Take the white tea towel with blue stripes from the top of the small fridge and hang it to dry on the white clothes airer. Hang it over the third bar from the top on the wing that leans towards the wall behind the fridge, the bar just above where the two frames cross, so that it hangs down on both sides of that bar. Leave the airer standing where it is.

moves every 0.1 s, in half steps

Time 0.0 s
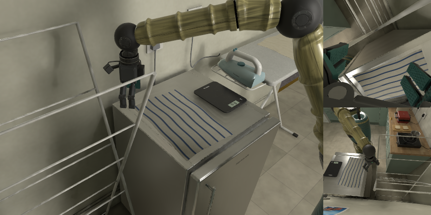C538 R478652456501600500508500600112e593566436

R500500500500500500460
R506502501500498500460
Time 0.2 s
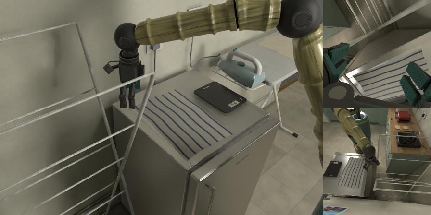C538 R478653456501600500508500600102e593566436

R517508506500494500460
R537518510500488500468
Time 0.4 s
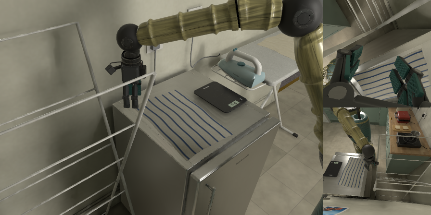C538 R480654457501600500505500600065e594566436

R558530512500484500500
R574538510500480500500
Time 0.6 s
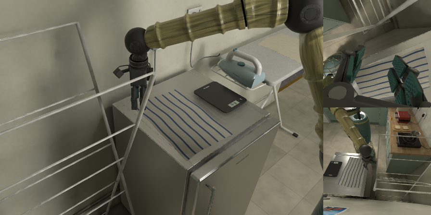C538 R487658458501600500498500600060e599564439

R585542507500476500500
R589544504500474500500
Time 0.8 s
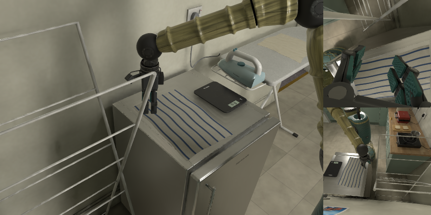C538 R497663458501600500489500599060e606561442

R591546502500474500500
R589548502500476500500
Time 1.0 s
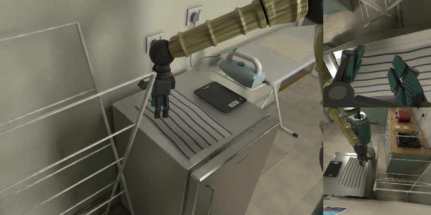C538 R506668459500600500479500598060e613559446

R589548502500476500500
R591548502500474500500
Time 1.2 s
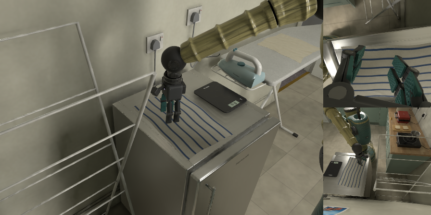C538 R516673459500600500470500595060e620558449

R591548502500474498500
R581542501500478498500e542488495
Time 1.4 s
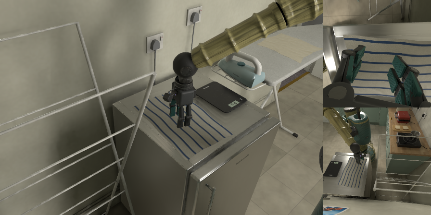C538 R526679459500600500461500592060e627558453

R563534501500482498500e512470424
R552526498502486500500e491466388
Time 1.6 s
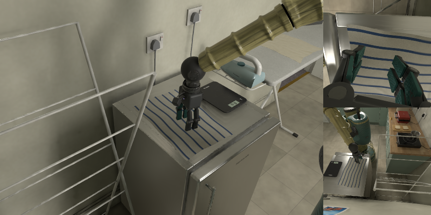C538 R532682459500600499455500589060e629555446

R552526498502486500500e488472391
R563534503500482500500e489480401
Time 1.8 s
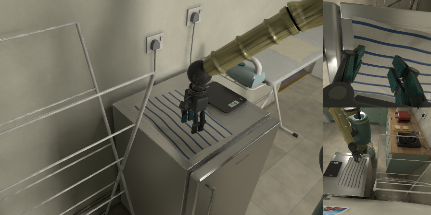C538 R539685459500600500450500587060e628552434

R567538507500480500500e490486415
R555528502502484500500e494492442
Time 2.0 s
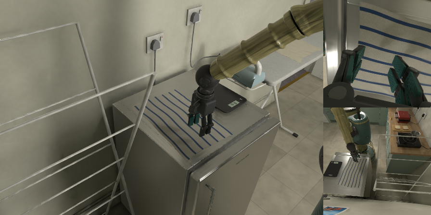C538 R546690460499600500444500583060e627550425

R534516500502490500500e496496466
R516508500e496498484
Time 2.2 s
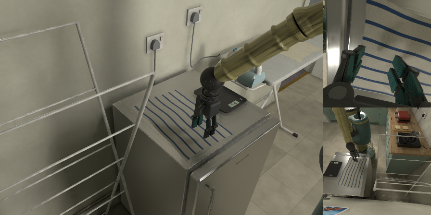C538 R549691460499600500441500581060e627550421

Re497500494
hold
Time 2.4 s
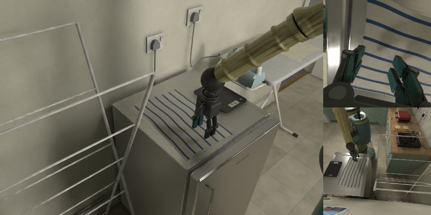C538 R549691460499600500441500581060e627549421

hold
R500512500
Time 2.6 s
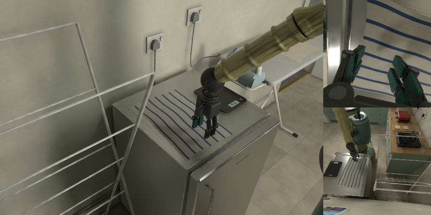C538 R549691460500600500441500581060e627549420

R500528498
R502542496
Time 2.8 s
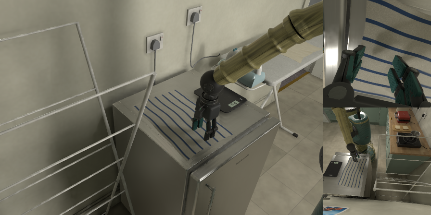C538 R549695459500600500441500581060e625550422

R502548496
R502542498
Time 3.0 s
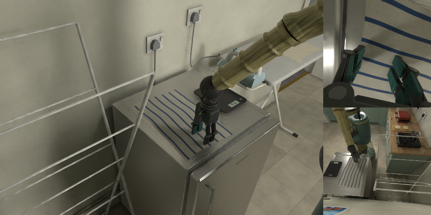C538 R549701459500600500441500581060e621551423

R500532498
R500520498
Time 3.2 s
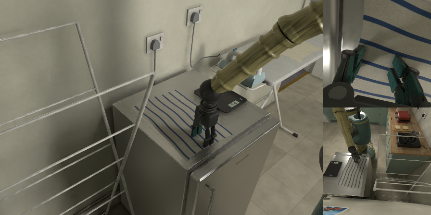C538 R549703459500600500441500581060e618552425

R500512500
R500514500
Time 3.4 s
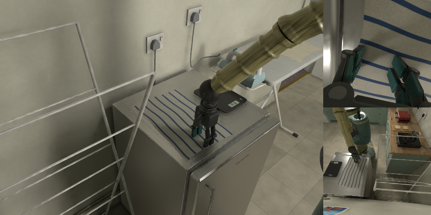C538 R549703459500600500441500581060e618552425

hold
hold
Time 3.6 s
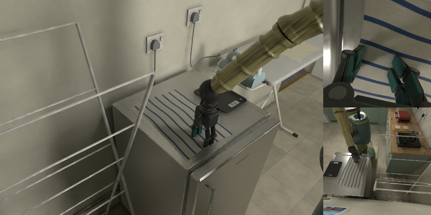C538 R549703459500600500441500581060e618552425

R500510500500500500490
R500508500500500500490
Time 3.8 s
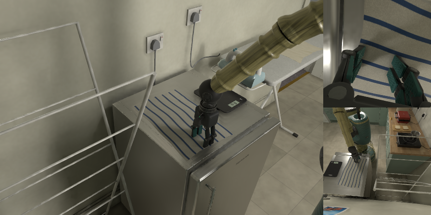C538 R549703459501600500441501581054e618553425

R500506500500502502490
R500508500500502502490
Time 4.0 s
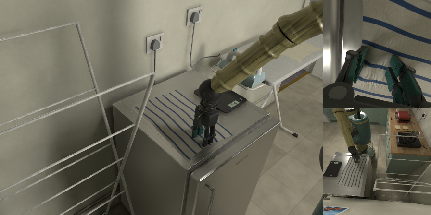C538 R549703459500600499442501581046e618552425

R500508500500502502490
R500510500502502500490
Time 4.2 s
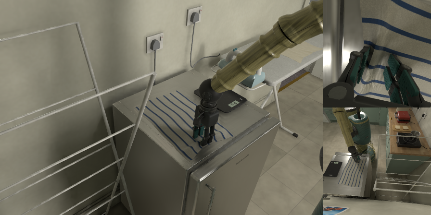C538 R549703459500600499442501582038e618552425

R500510500502502500490
R498510500500500502490
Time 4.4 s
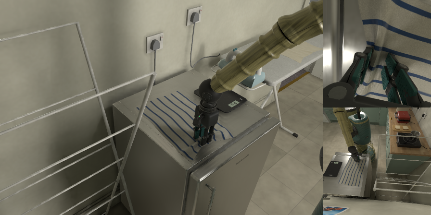C538 R550703459501600500443501582031e618552424

R498508502500500502490
R500508500502502502490
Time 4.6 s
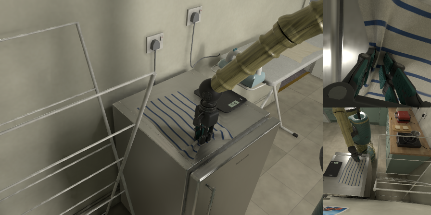C538 R549703459501600500443501582021e618552425

R500508498502502502490
R500508500500500502490
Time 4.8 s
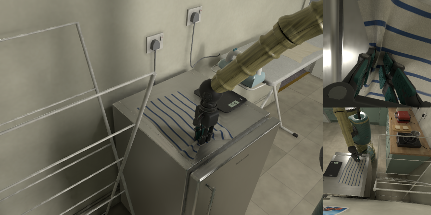C538 R550703459500600500443500582015e618552424

R500508500500500500490
R498508500500500500495
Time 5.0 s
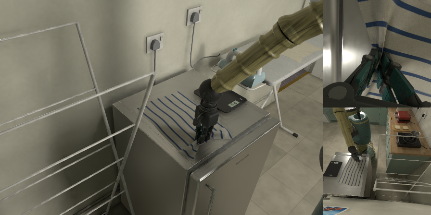C538 R549703459501600500443501582007e618552424

R498508500500500502495
R500506502500500502495
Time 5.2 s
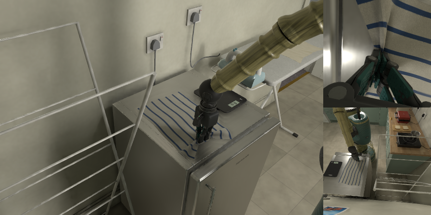C538 R549703459500600500443500582002e618552425

hold
R500506500
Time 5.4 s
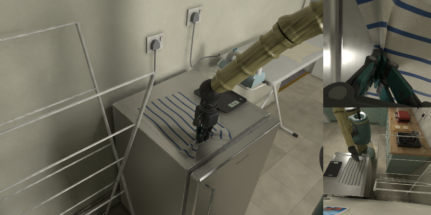C538 R549703459500600500443500582002e618552425

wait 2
R500500500
R500492500e496490496
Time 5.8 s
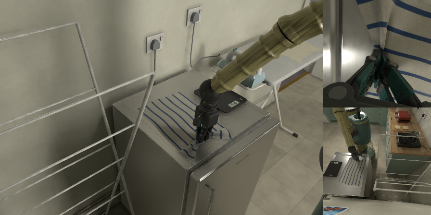C538 R549703459500600500443500582002e618552425

R500482500e494478497
R500470498e496468498
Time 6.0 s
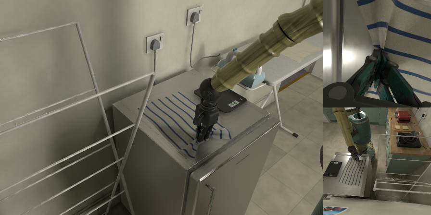C538 R549701459500600500443500582002e618550424

R500462498e500462500
R500454500e504458500
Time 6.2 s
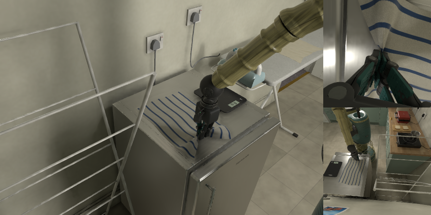C538 R549697459500600500443500582002e618546424

R500448500e508456497
R500454500e504458498
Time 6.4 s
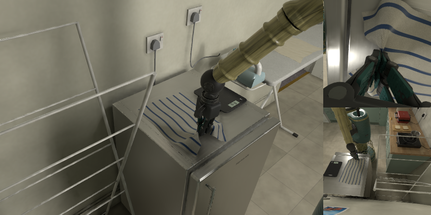C538 R549691459500600500443500582002e619541424

R500456500e502460498
R500462500e498460500
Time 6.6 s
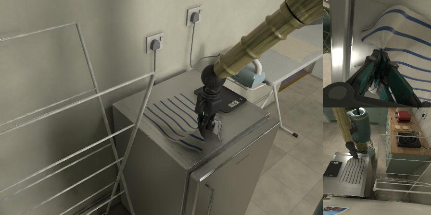C538 R549687459500600500443500582002e619537423

R502462498e498460500
R502460498e500458500
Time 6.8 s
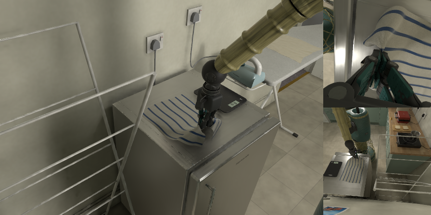C538 R549682459500600500443500582002e619532423

R500456500e502458500
R500458500e500458502
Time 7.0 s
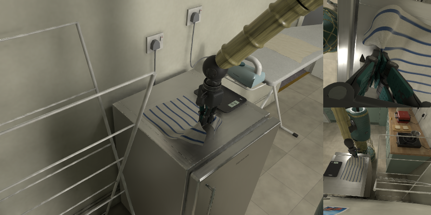C538 R549678459500600500443500582002e619528423

R500458500e498458500
R500460500e498458500
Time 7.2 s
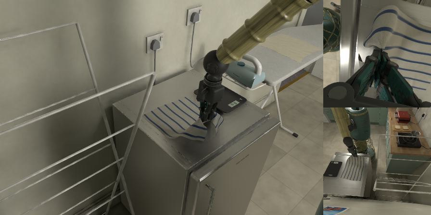C538 R549674459500600500443500582002e619523423

R500458498e500458500
R500458498e500460500
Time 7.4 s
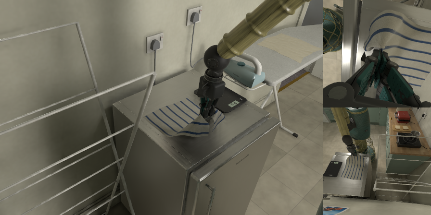C538 R549669459500600500443500582002e619519424

R500460500e498460500
R500460500e498460500
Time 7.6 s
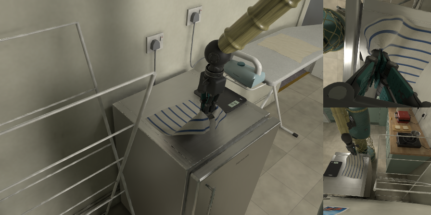C538 R549664459500600500443500582002e619514423

R500462498e498460502
R500458498e500458500
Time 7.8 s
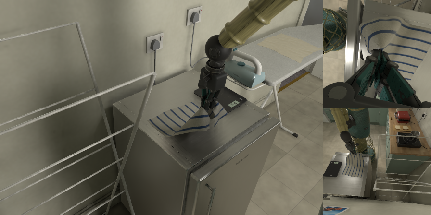C538 R549660459500600500443500582002e619510424

R500458500e500458500
R500458500e500460500
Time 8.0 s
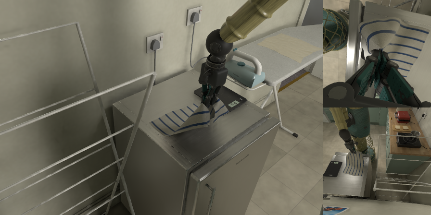C538 R549655459500600500443500582002e619505424

R500460500e500460500
R500458500e500460500
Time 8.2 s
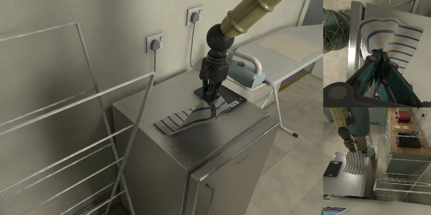C538 R549651459500600500443500582002e619501424

R502458498e500460500
R502458498e500458500
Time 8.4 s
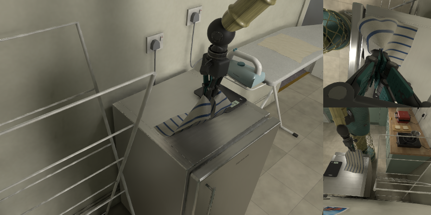C538 R549646459500600500443500582002e619496423

R500458500e498458500
R500458500e498458502
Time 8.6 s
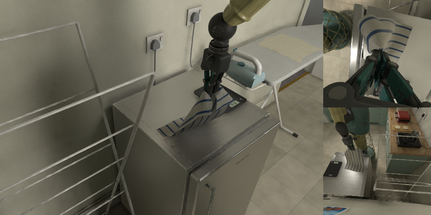C538 R549642459500600500443500582002e619492423

R500464498e494460503
R500472498e491464505
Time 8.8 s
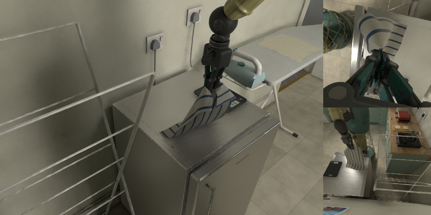C538 R549638459500600500443500582002e618487424

R500480500e492474503
R500490500e498488500
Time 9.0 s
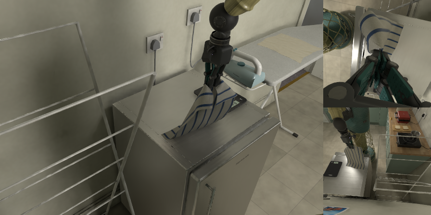C538 R549635459500600500443500582002e617484424

Re502498500
hold
